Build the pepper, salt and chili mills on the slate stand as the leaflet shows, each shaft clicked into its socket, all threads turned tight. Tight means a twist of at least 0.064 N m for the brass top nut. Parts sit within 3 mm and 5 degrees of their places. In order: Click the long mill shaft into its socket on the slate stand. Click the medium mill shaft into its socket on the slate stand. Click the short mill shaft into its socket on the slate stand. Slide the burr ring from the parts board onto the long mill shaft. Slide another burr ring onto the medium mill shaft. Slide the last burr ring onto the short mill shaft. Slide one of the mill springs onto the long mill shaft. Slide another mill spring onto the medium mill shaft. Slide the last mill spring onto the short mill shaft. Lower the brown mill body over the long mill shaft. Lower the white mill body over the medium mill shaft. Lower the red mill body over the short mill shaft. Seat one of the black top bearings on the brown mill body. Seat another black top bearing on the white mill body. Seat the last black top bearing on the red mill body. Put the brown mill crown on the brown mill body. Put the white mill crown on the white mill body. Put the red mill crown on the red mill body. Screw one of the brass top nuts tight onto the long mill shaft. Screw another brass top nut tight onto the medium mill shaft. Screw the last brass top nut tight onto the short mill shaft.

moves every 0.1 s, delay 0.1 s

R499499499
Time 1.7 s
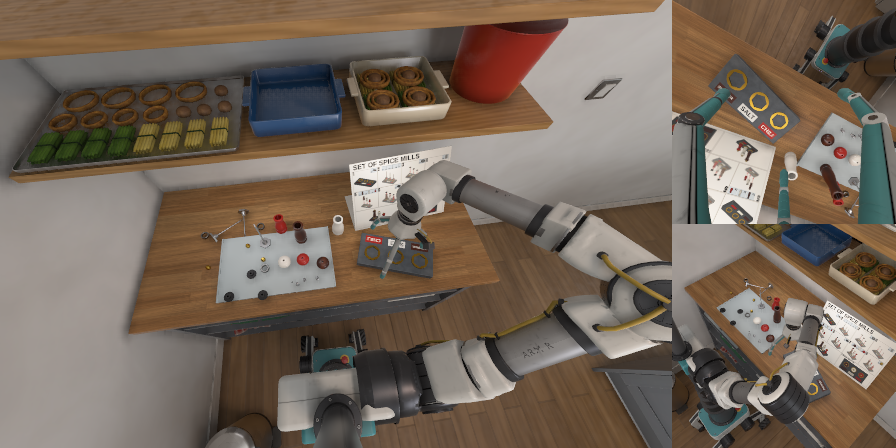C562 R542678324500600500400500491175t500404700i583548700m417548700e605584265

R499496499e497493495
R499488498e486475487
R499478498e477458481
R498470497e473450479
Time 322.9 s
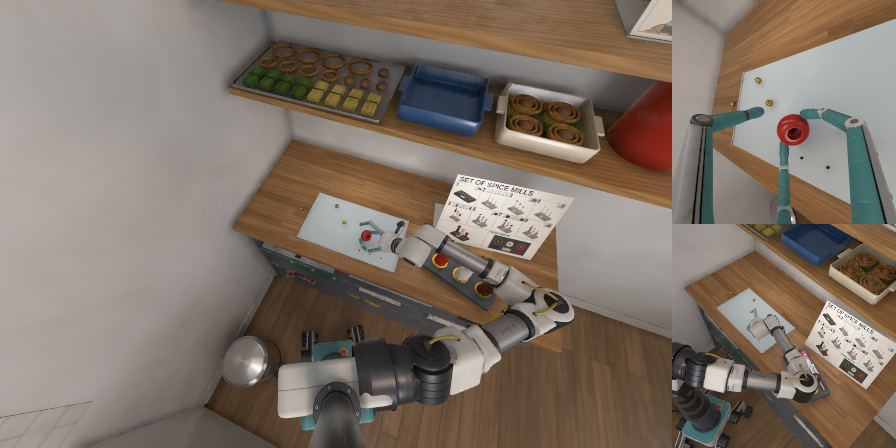C562 R528733367453565560539576449060t500459700i529518700m471517700e634670274

R481501507518493516500
R479502509517493515500
R478503509516493515500
R480504509513494512500
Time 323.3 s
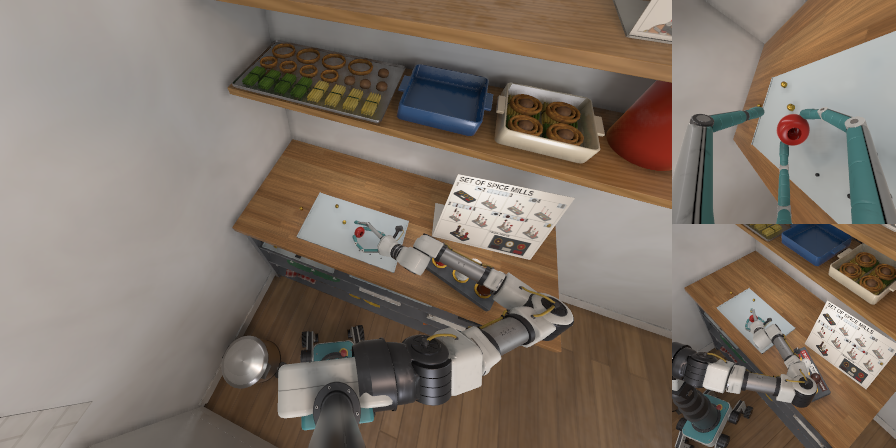C562 R521732370439541567528591469060t500459700i529518700m471517700e635674272

R484504508509496509500
R490504505506498505500
R495504502
R498503500
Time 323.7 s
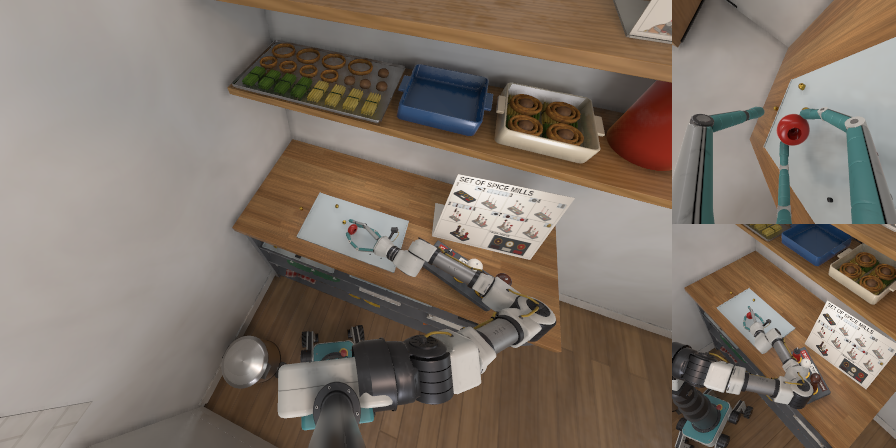C562 R515733373431525568518597482060t500459700i529518700m471517700e632684272

R499503499
R499503499
R499503499
hold
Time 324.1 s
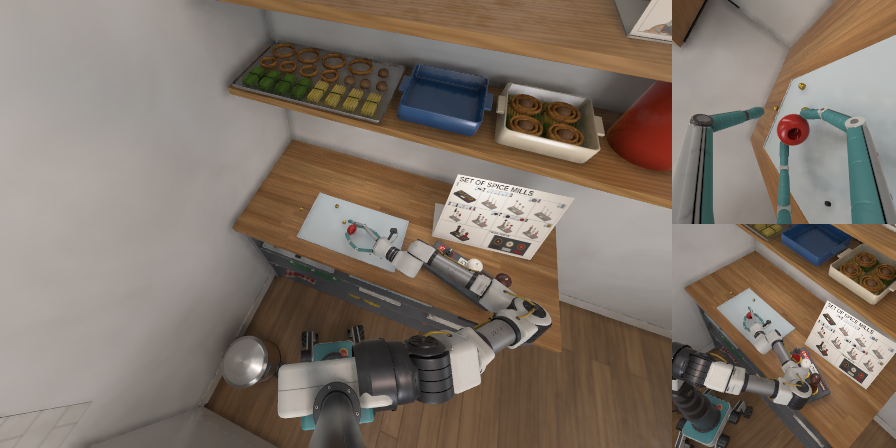C562 R515734373430524568517597483060t500459700i529518700m471517700e631687271

hold
R499500499
hold
hold
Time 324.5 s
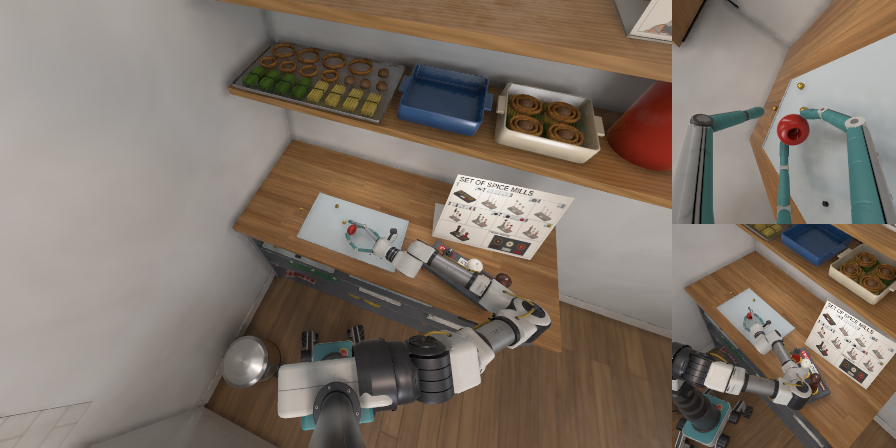C562 R515735373431524568517597483060t500459700i529518700m471517700e631687271

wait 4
R498499498
hold
hold
hold
R499504499
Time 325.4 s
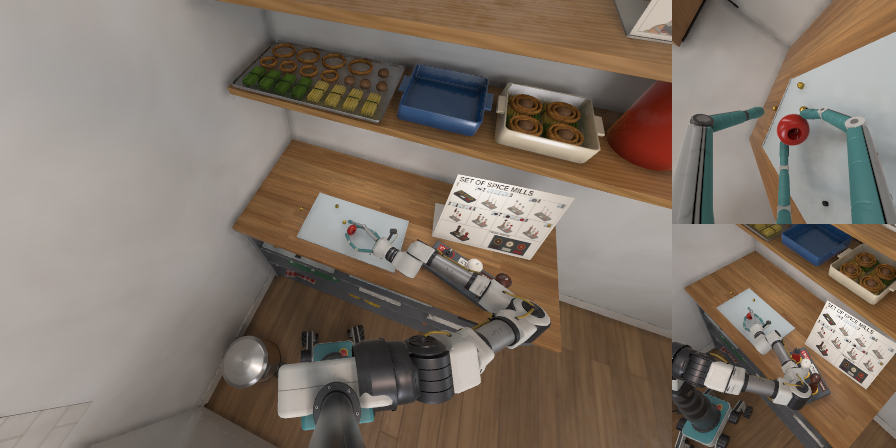C562 R515735373431524568517597483060t500459700i529518700m471517700e631687271

R499509499
R500513499
R500512498
R502508496
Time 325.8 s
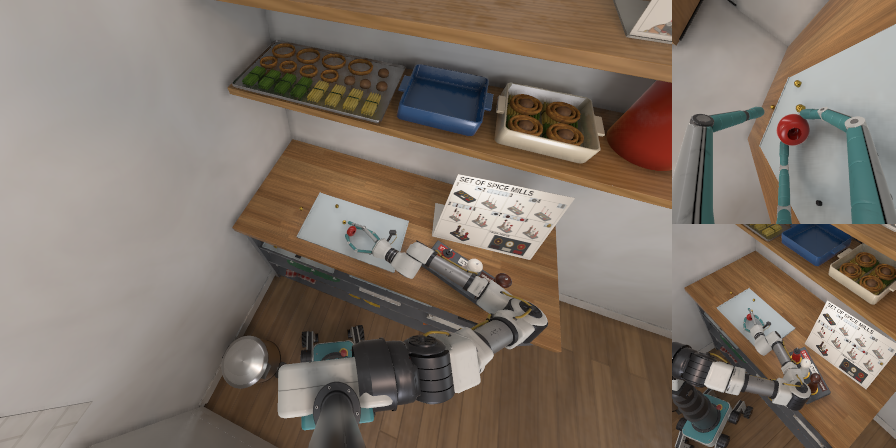C562 R515738373430524568517597483060t500459700i529518700m471517700e630689271

R503503495
R504500494
R505499493
R505500493
